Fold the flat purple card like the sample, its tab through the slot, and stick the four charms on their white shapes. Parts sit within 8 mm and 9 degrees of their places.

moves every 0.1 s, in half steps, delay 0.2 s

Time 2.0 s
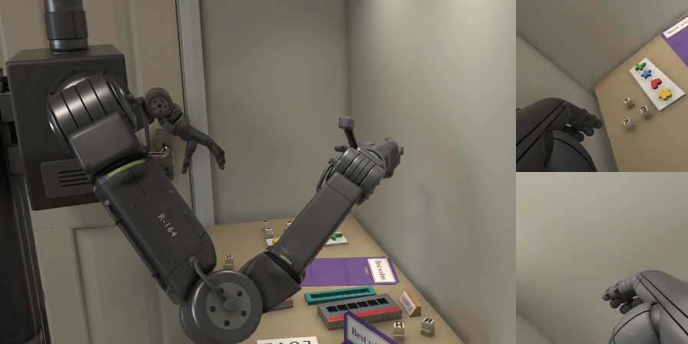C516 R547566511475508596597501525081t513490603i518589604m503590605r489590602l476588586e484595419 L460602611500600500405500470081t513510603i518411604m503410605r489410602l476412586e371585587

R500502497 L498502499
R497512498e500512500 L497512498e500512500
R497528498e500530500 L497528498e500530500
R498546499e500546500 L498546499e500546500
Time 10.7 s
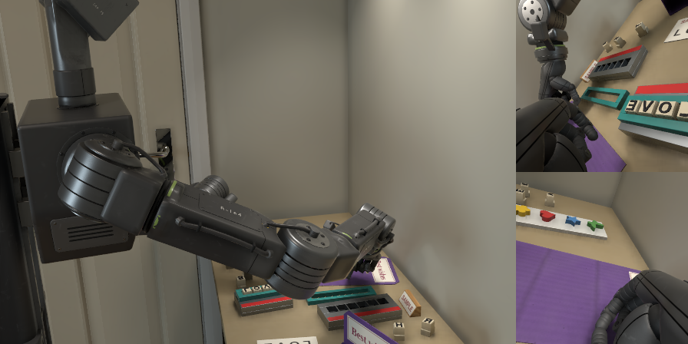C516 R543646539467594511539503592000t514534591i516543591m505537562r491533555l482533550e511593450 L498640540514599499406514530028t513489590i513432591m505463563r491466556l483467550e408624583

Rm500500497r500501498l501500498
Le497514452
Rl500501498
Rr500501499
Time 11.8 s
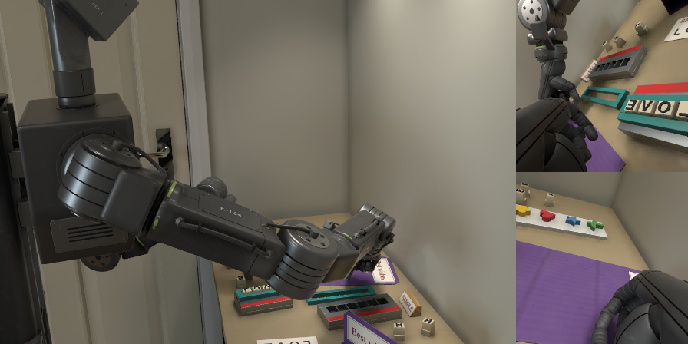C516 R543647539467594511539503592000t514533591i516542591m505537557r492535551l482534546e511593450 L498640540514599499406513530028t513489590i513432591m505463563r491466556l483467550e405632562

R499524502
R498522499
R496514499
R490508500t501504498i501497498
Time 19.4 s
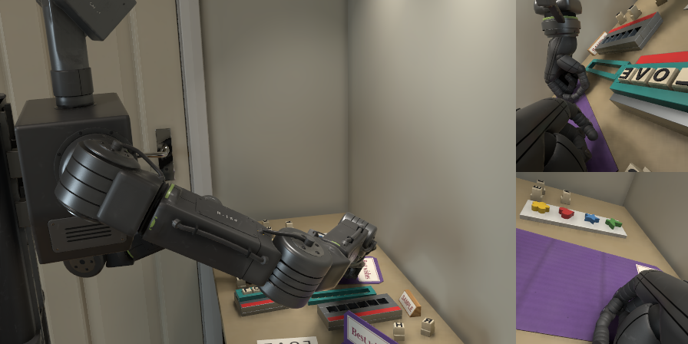C516 R535651541467594511539503592000t514535589i516543590m505538553r491536548l482535543e510596449 L497651543514599499402514511029t513489590i513432591m505463563r491466556l483467550e398632556

L510492500
Rt504521485i504481485m500500499r500501498l500501499 L506486499499500494500
Rt503516489i503485489m500501498l500501498 L503482500
Rt502512493i502489493 L503472500500502490500
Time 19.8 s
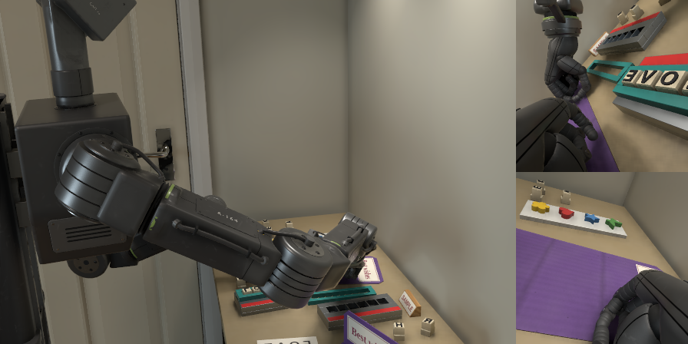C516 R535651541467594511539503592000t514535589i516543590m505538553r491536548l482535543e510596449 L499650543514599499402514511029t513489590i513432591m505463563r491466556l483467550e400633556

Rt501506497i501494497m500501498r500501498l500501499 L507460498500506487500
Rt500501500i500499500 L511450496501512483500t500499500
Rt501503498i501498499m500499502r500500501l500499501 L515448494503516482500
Rt502512492i503490493m500498504r500499503l501498503 L514462495504514485500
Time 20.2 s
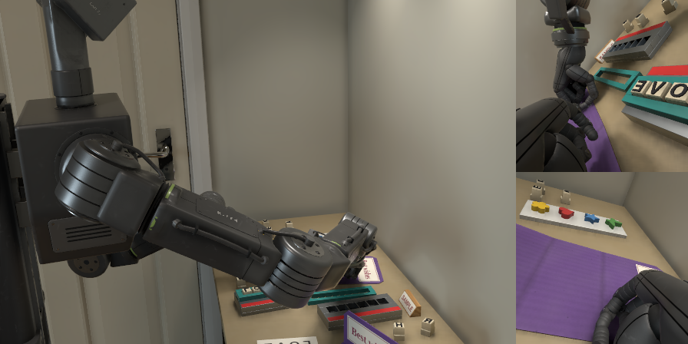C516 R535651541467594511539503592000t514535589i516543590m505539551r491537546l481536541e510596449 L500646543519598499403519512030t513490591i513432591m505463563r491466556l483467550e400633556

Rt504519485i505484486 Lt499497499
Rt504521483i505482484l501500501
Rt504518486i505485487m500501498r500501498l500501499 L503498500500502500500
Rt505521484i506482485m500501498
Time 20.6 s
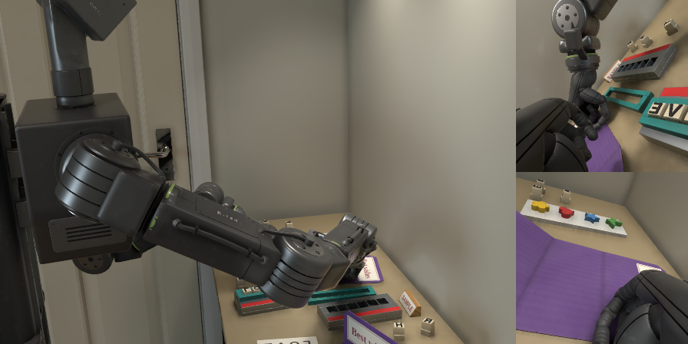C516 R535652541467594511538503592000t514535588i516543589m505537553r491536548l482534543e510596449 L502639542527596499406527520030t513490591i513432591m505463563r491466556l483467550e402632560

Ri506481484 Lt499498499
Rt505522484i505481484
Ri505480484 L504500498501504498500
Rm500500501r500500501 L511490496503512492500
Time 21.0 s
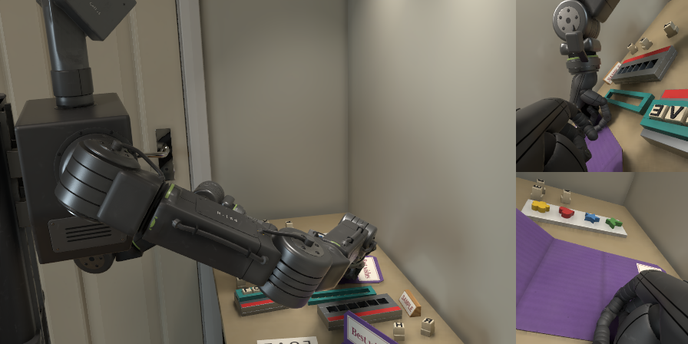C516 R535652541467594511538503592000t514535588i516543589m505538552r492537546l481535542e510596449 L502638542527596498406527520028t513489590i513432591m505463563r491466556l483467550e402632560

L520478493507522488500
Rt505523483i505479483 L531466489509534482500
L544464489513540477500
L554470489515542471500
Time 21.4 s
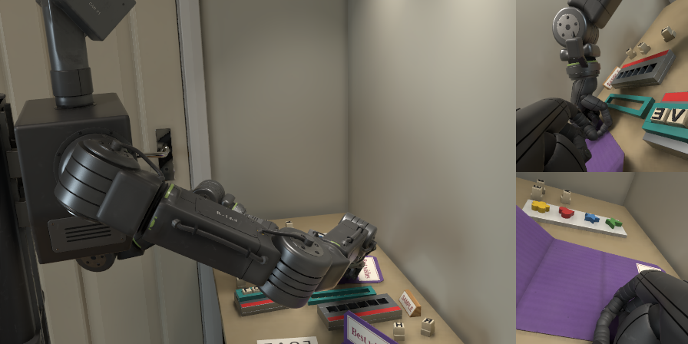C516 R535652541467594511539503592000t514535589i516543590m505538552r492537547l481535542e510596449 L503637541530595498408529526028t513489590i513432591m505463563r491466556l483467550e403632562

L562480498513536467500
Ri505478482 L565494517509524469500t501500500
Rt505523482 L561502542502512474500t502502501e516486538
L555508563499502479500t502506501
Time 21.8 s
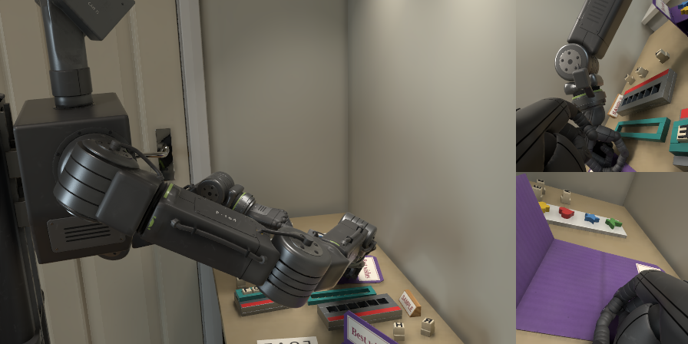C516 R535651541467594511539503592000t514536589i516543590m505538553r492537547l481536542e510596449 L511629540543590498421539548025t511486589i513432591m505463563r491466556l483467550e410629572

L546500571496500482500t501505501
Rt505523482i505479482 L540498576497498485500
Rt504520485i504482485m500500498r500500498l500500499 L540502576498500486500t499502500
Rt503516489i503485489r500501498 L545506570500500487500
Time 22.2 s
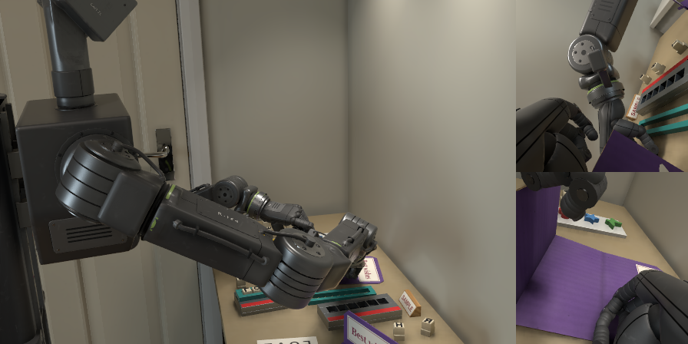C516 R535651541467594511539503592000t514536590i516543591m505538553r492537547l481536542e510596449 L522629549555583496430549552029t514489591i513432591m505463563r491466556l483467550e413625581

Rt502511493i502490493 L548514555503504487500
Rt501506497i501494497m500501498r500501498l500501499 L553528533508510483500t499500500m500500499
Rt500500499i500499500 L549542515514518485500e541474529
Rm500500502r500499501l501500501 L529550502523528493500t499499500
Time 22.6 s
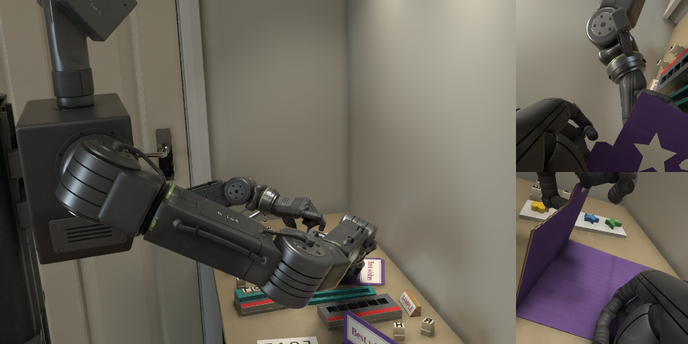C516 R535651541467594511539503592000t514536589i516543590m505538551r492537546l481536541e510596449 L528630560561579496434554552030t514491591i513432591m505463563r491466556l483467550e416621587

Rt501507496i501494497m500498505r500499504l501498503 L504548495530536503500
Rt503515490i504487491r500499504 L483544492534542511500
Rt504521483i505483484r500499502 L472546491538546517500t500499500i501502500
Rt504518487i505485488m500501498r499501498l500501499 L465542490537550518500t500496499i501508499r500500499l500500499
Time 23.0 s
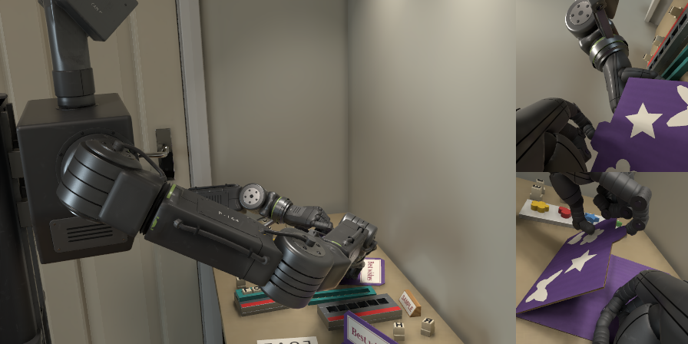C516 R535652541467594511538503592000t515535588i516543589m505537553r492536547l482535543e510596449 L534638562564577496446548570032t512489591i512426592m505463562r491466556l483467550e423615594

R498508496500502500500t504521484i505482485m500501498r499501498 L460542489534550521500t501495499i502513498m500500498r500500497l500500498
R497498498500504500500 L466528492528544516500t501495499i501511498m500500497
R499488494500506500500t504522484 L476518494520532513500t500503500i500500501m500500501r500500501l500500501
R511478486t505522484i505481484 L486508495512518507500t500505501i500497501r500500502
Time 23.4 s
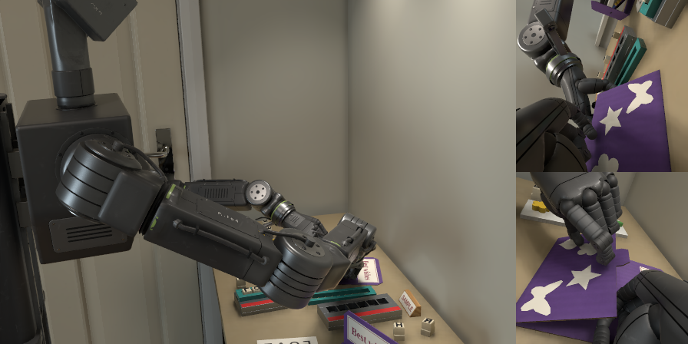C516 R534652541467594511539503592000t514535588i516543589m505538552r491537547l481535542e510596449 L528645560554584496464527589023t513485590i513434591m505463561r492466554l482467549e427610598

R524468478t505522483i505480483 L492502497i499495501
R534460478t505522482e513474493
R544456486497510500500t505521484i505481484l500500501 L495502496502504504500
R561454499489530501500t502510493i502492493m500499503r500498502l500500502 L492510497504508508500
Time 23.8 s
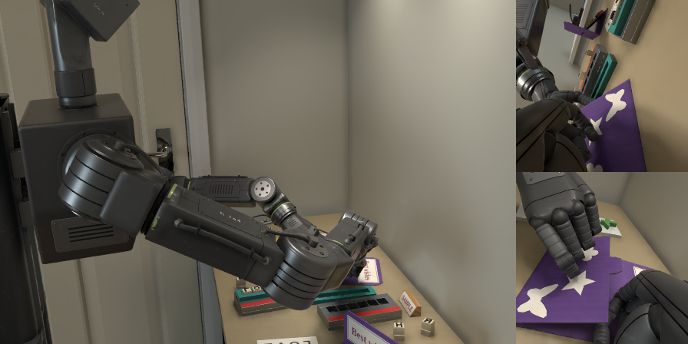C516 R536649540467594512541503591000t514536589i516543590m505538552r491537547l481536542e511595446 L526647560550586497473519594027t513488591i513433591m505463562r492466555l482467550e428609599

R574460509480550500500t500493500i499509500m500500505r500498506l501497504 L490516497507514513500
R575476517472562496500t500483501i498518501m500499506l501498506 L486520499511516516500
R571494522470568490500t500481502i498518502l500499503 L486518499509516515500i500501500
R564512524469566484500m500500505l500500501 L488514499
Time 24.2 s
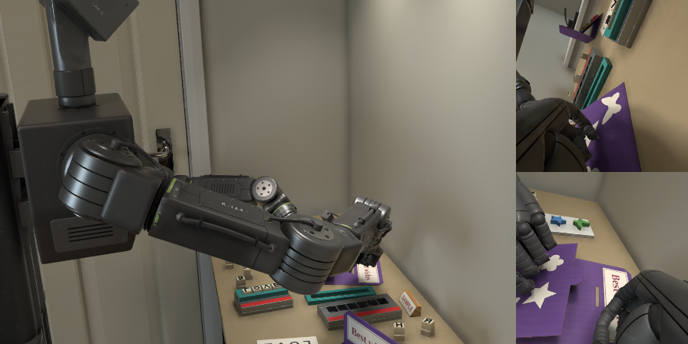C516 R546642539468594511553508585000t514536589i516544590m505537555r491535549l481535544e514589449 L525648560547588497476516596029t512489591i513431592m505463562r492466556l482467550e429609599

R554524524473560479500t499494500i499504500m500500504r500500502l500500501 L493510500504506505500
R538534519477546480500 Lt505502501
R523532513485530483500t500500499i500499500 Lt506502501i500501500
Rt500501500r500500501l501500501 Lt506503501
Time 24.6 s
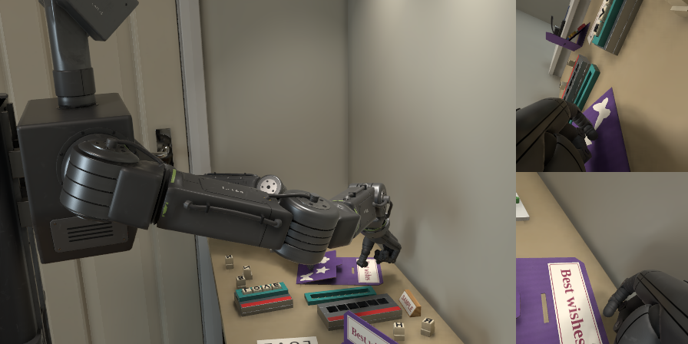C516 R558643543477597505581516557019t514518591i514562592m505537561r491534553l482533548e514583461 L524650560541591497482511598027t509487590i513432592m505463562r492466556l482467550e432607599

hold
Lt506503501
Rr500499501l500500501 Lt506503500
Lt507503500
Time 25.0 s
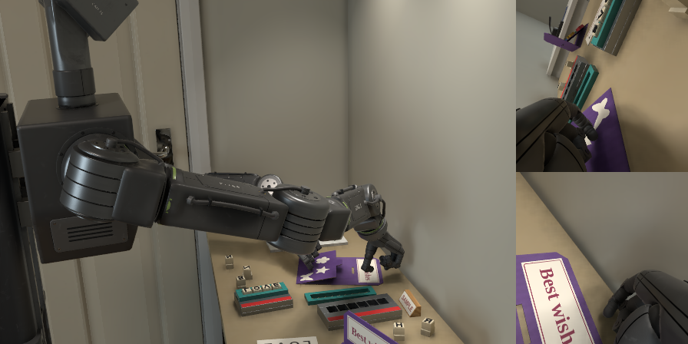C516 R561647544484599501588514545018t514518591i514561592m505537562r491534555l482533549e511584468 L523650560541591498483510598027t510488590i513432592m505463562r492466556l482467550e432607599

R498500499 Lt507503500
Lt508503500
hold
R497500498 Lt508504500
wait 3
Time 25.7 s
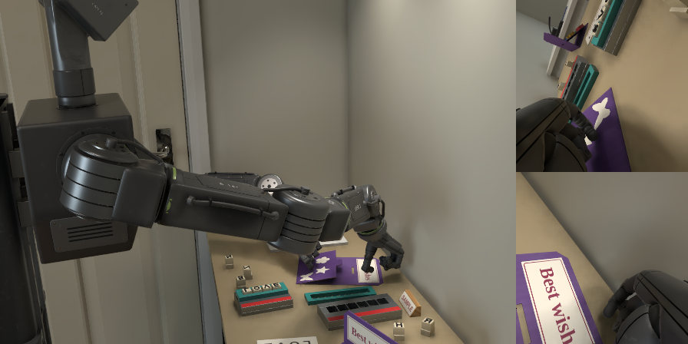C516 R561647544485599501588513545018t514518591i514561592m505537562r491534556l482533550e511584468 L524650560540591498483510598028t513489590i513433592m505463562r492466556l482467550e432607599

R501508506500504500500
R500516513500508500500
R501522518500510500500
R500522520500510500500
R495516514 Lt506503500
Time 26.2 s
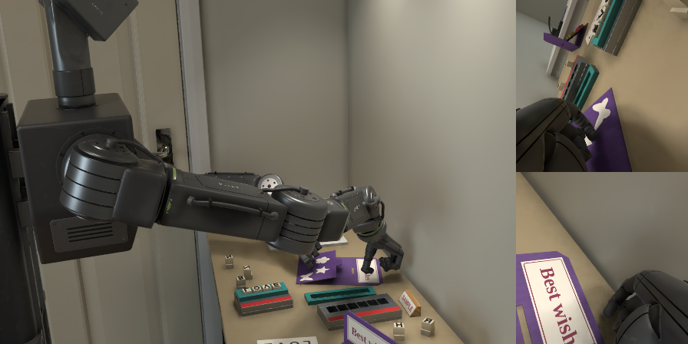C516 R561649545484599501589513543018t514518591i514561592m505537562r491534556l482533550e510584470 L524649560540591498483509598028t513489590i513433592m505463562r492466556l482467550e432607599

R490508507
R483504502
R482502501 Lt505503500
R484494501498500499500
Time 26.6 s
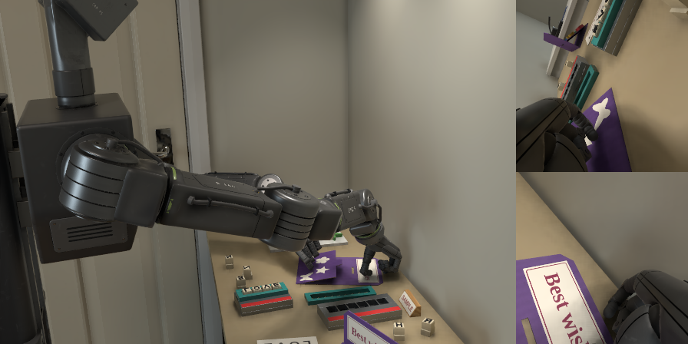C516 R560651548485599502591513539018t514518591i514560591m505537562r491534556l482533550e508585474 L523649560540591498483509598028t514489591i513433592m505463562r492466556l482467550e432607599

R487484500498500496500
R487468500497500490500e515482481
R484452501499498484500e522474471 Lt504503500
R478444503497498480500i501496499
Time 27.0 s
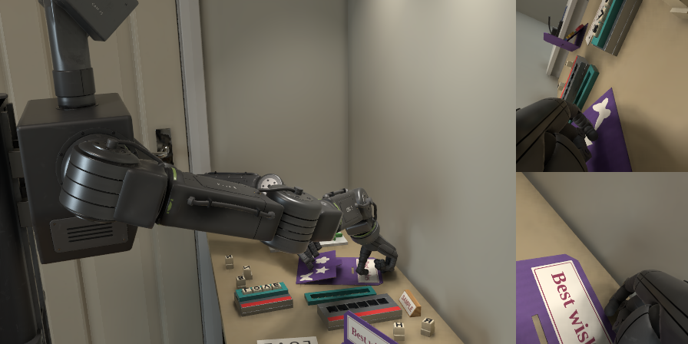C516 R559650548486599502591512539019t514518591i513564592m505537562r491534556l482533550e510585472 L524649560540592498483509598029t514489591i513433592m505463562r492466556l482467550e432607599

R472442504497498480500i501494499
R466442504497500480500i501493498
R464448505497500480500 Lt503503500
R469464504i501492498
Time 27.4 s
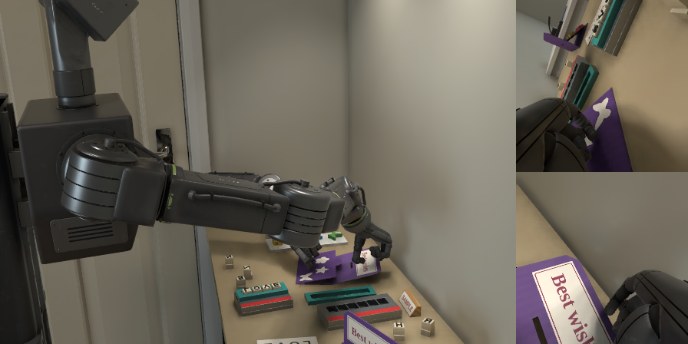C516 R557642548496600501592503539020t514518591i513565593m505537562r491534556l482533550e512581468 L523649560540592498483509598029t514489591i513433592m505463562r492466556l482467550e432607599

Ri501491498 Lt502502500
Ri501491498
R494502501500498500500i501491497
hold
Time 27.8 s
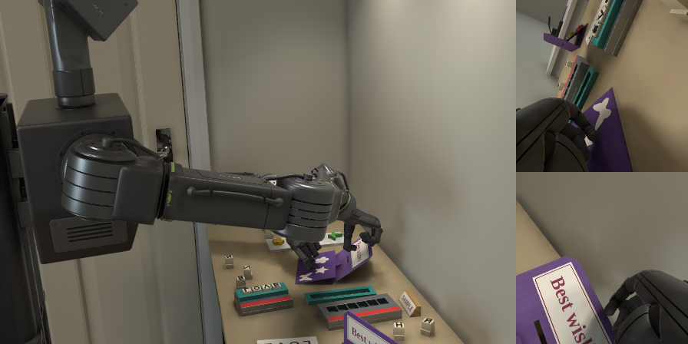C516 R553635549505600500592495538019t514518591i513564592m505537562r491534556l482533550e514578466 L523649560540592498483509598029t514490591i513433592m505463562r492466556l482467550e432607599

Ri501491497 Lt501502500
Ri501491498
hold
hold
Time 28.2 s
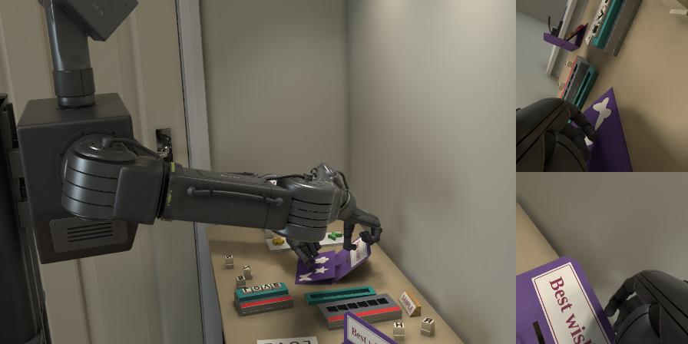C516 R553635549506600500592495538018t514518591i514562591m505537562r491534556l482533550e514578466 L523649560540592498483509598029t514489590i513433592m505463562r492466556l482467550e432607599

R486498502498498499500 Lt501502500
R478492503498498496500i501492499
R466484504497498490500 L498506499
R461480505497500488500 Lt500501500
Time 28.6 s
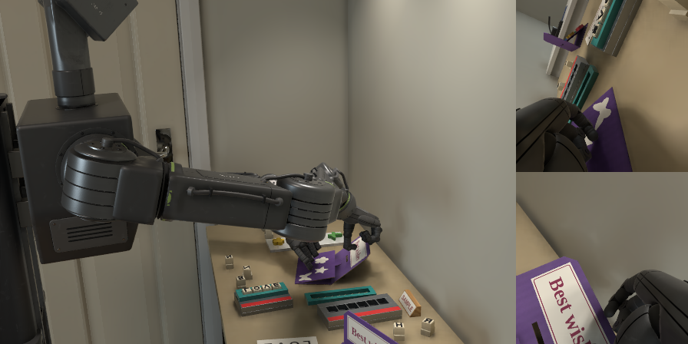C516 R552634549506600500592494539018t514518591i514561591m505537562r491534556l482533550e514578466 L523649560540592498483509598029t514489590i513433592m505463562r492466556l482467550e432607599

R455480506498500486500 L498504499
R452482506498498486500e502488504 L498504499
R452484506498498486500 L498504499
R452488506497498488500e500482513 L498504499
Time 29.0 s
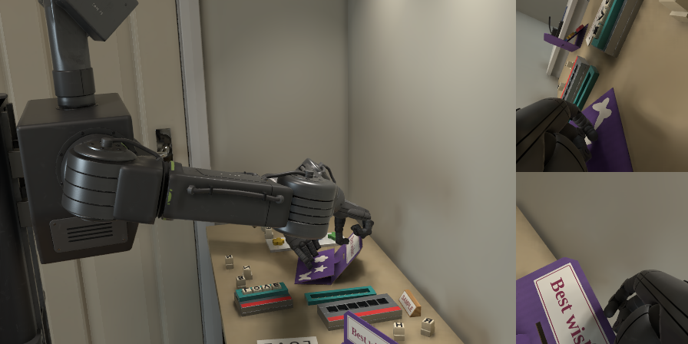C516 R548630549513599499592488538018t514518591i514561591m505537562r491534556l482533550e514577466 L523649560540592498483510598029t514490591i513433591m505463562r492466556l482467550e432607599

R452492506497498488500i501493499e499482517 Lt499500500i500499501
R455496506496498489500e499478522
R456500504496498489500e499472522 L500508500
R459504504496500489500i500496501e496470525 L500508500
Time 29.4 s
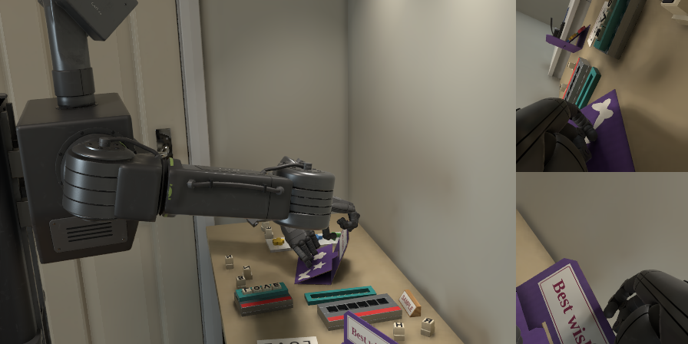C516 R540627550523597498590480539017t514518591i514558590m505537562r491534556l482533550e515573468 L523648560541591497483510598029t514490591i513433590m505463562r492466556l482467550e432607600

R462504503497500490500i500497502e495462529 L500508500i499499503
R469506501496500492500i500499502e494456531 Lt499499500
R476502502498498493500i500500501e494460528
R480500500e495468519
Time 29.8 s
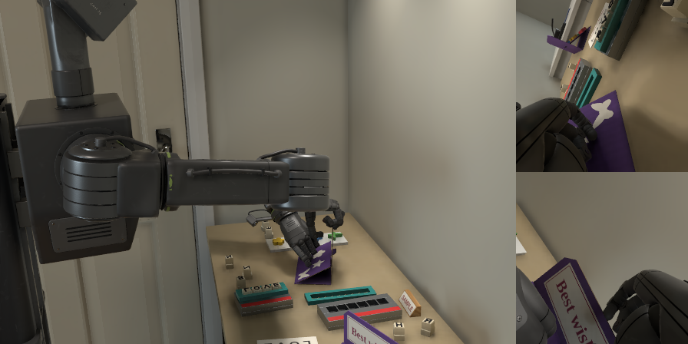C516 R534626551529596497589474539016t514518591i514557592m505537562r491534556l482533550e514567473 L522648560541591497483511598029t513490591i513433590m505463562r492466556l482467550e431607600

R486500499500500497500i500498499e495480516
Ri501497498 Li499498504
R498498499 L500508500
R504492498 L500506500
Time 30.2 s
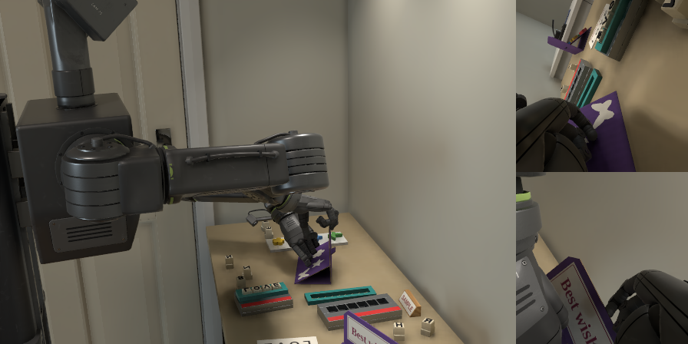C516 R532626551532595496588472539018t514518591i513562593m505537562r491534556l482533550e513562475 L522648560541591496483511598028t512489591i513433590m505463562r492466556l482467550e431607600

R508484499i501495498 L497498500
R510476497500498500500e502472497 L494490498i499498504
R508468496e500458500 L490476490t501500500e498496503
R506462495i500500499e500456500 L486466482i500498501e494492508
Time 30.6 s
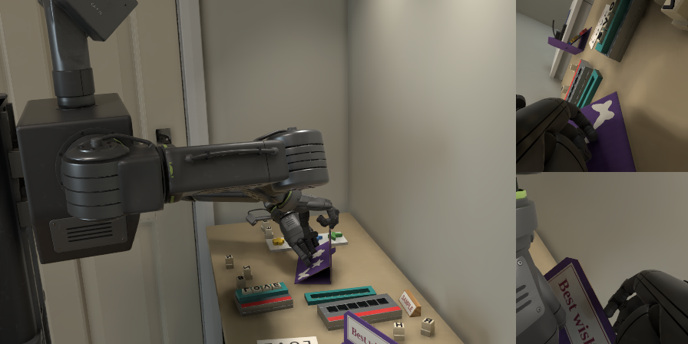C516 R533625551532595496588472539018t514518591i514560592m505537562r491534556l482533550e514562475 L522648560541591496483511598028t512489591i513432592m505463562r492466556l482467550e431607600

R501470496i499503501 L485460471i500501498
L485462463i501502497
R500494497 L490474470
Ri500501500
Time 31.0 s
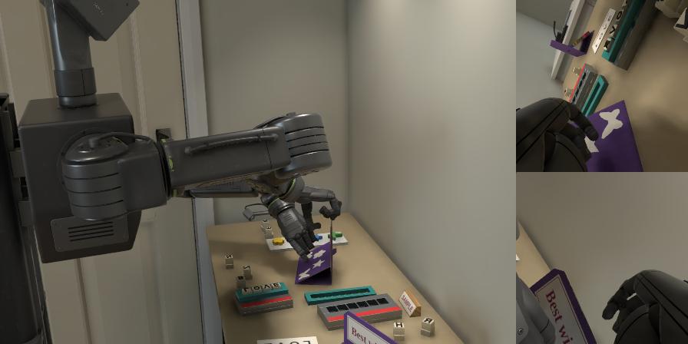C516 R534620551532595496587472540017t514518591i514558591m505537562r491534556l482533550e514555475 L520643558540591498483510598029t513489591i512431594m505463562r492466556l482467550e430605601

hold
hold
hold
hold
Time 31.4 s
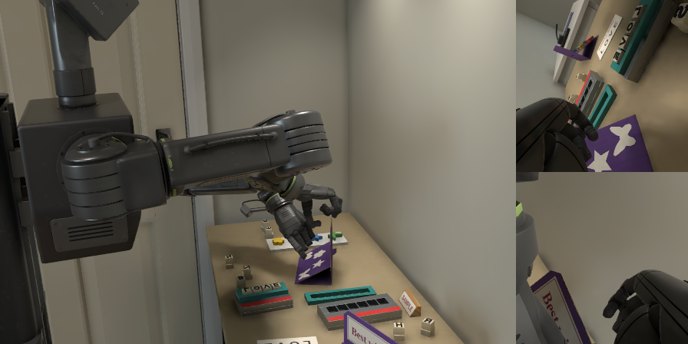C516 R534619551532595496588472540018t514518591i514561591m505537562r491534556l482533550e514555475 L519640554540591497483510598028t513489591i513433592m505463562r492466556l482467550e430605602

hold
R498498496 L498498496
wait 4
R500500497 Le497524480
L498498496e496546459
Le495562441
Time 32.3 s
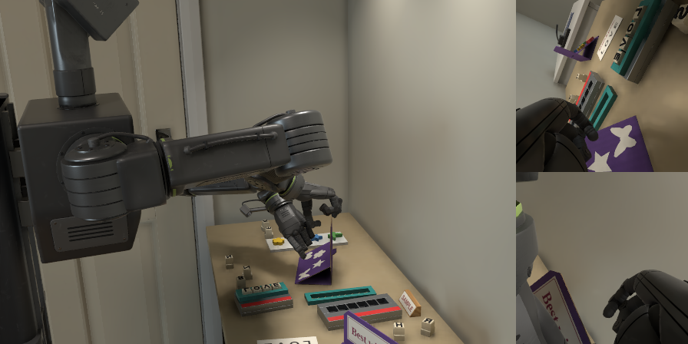C516 R534619551532595496588472540018t514518591i514561591m505537562r491534556l482533550e514555474 L519640554540591497483510598028t513489591i513433592m505463562r492466556l482467550e430606601

Le498566430
Le500562424
Le502546438
L498500499
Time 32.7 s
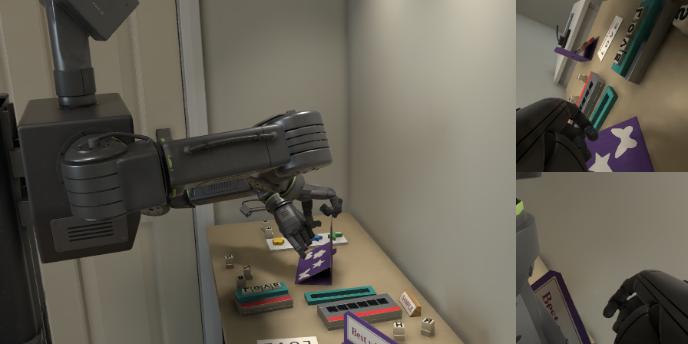C516 R534619551532595496588472540018t514518591i514561591m505537562r491534556l482533550e514555474 L519640554541591497483511598028t513489591i513433592m505463562r492466556l482467550e429616590

hold
hold
hold
R496486489502498501500t499494500i499505500e502478494 L498478499500498500500t500496500i500503500e503490515
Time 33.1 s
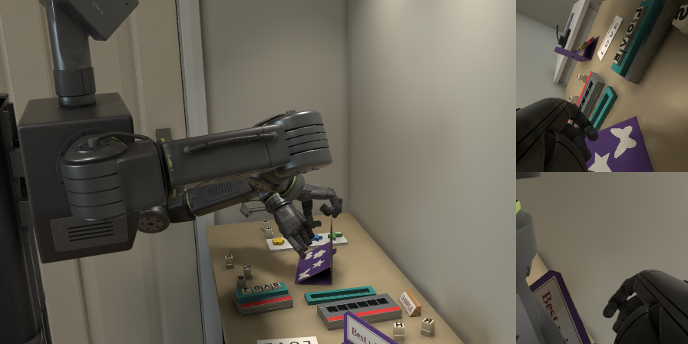C516 R534619551532595496588472540018t514518591i514561591m505537562r491534556l482533550e514555474 L519640554540591497483511598028t513489591i513433592m505463562r492466556l482467550e429619586

R494472475504496501500t499489501i499511502e506456479 L498454503497496500500t500493499i501507498m500500499r500500499l500500499e506474535
R496454444514488501500t499486507i499514507e520444432 L504416521494488501500t500498500i500502500m500501500r501500500l501500500e512442567
R496446414524480501500t500490506e530448379 L514388544490480503500t500496499i500504499m500500499r500500499l501500500e519412590
R502446386527472501500e530458334 L534386577488468509500t501488497i502512496m500500498r500500498l500500499e526398591
